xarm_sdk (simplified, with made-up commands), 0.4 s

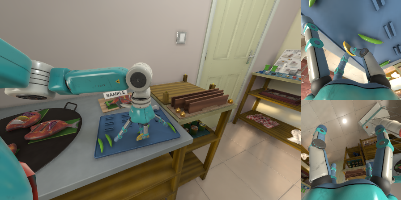R 301 -379 423, 0 0 -100, 0 100 0, 126, tips 0 -73 123, 72 0 123, 0 72 123, -72 0 123. L 362 277 37, 1 0 -100, 48 88 0, 2, tips 0 6 124, 92 0 112, 0 -9 124, -96 0 108. Base. Head 40 27. Camera 146 59 332, 68 57 -45, 64 -77 0
right.set_servo_cartesian([301.2, -379.1, 423.2, 180.0, -0.1, -180.0])
right.set_gripper_position(850)
right.move_thumb(0.0, -72.6, 123.2)
right.move_index(72.4, 0.0, 123.3)
right.move_middle(0.0, 72.4, 123.3)
right.move_ring(-72.4, 0.0, 123.3)
left.set_servo_cartesian([362.0, 276.9, 37.1, 179.7, 0.2, 151.4])
left.set_gripper_position(14)
left.move_thumb(0.0, 6.4, 124.0)
left.move_index(91.9, 0.0, 112.3)
left.move_middle(0.0, -9.1, 124.2)
left.move_ring(-96.4, 0.0, 108.2)
base.move(0.0, 0.0, 0.0)
head.move(40.0, 27.0)

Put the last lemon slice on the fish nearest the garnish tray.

right.set_servo_cartesian([301.1, -379.2, 423.3, 180.0, -0.1, -180.0])
right.move_index(72.3, 0.0, 123.3)
left.set_servo_cartesian([332.3, 322.2, 73.3, 179.5, -0.2, 138.6])
left.set_gripper_position(0)
left.move_thumb(0.0, -0.8, 118.0)
left.move_index(88.3, 0.0, 114.9)
left.move_middle(0.0, 3.3, 116.0)
left.move_ring(-91.4, 0.0, 112.2)
base.move(0.0, 0.1, 0.0)
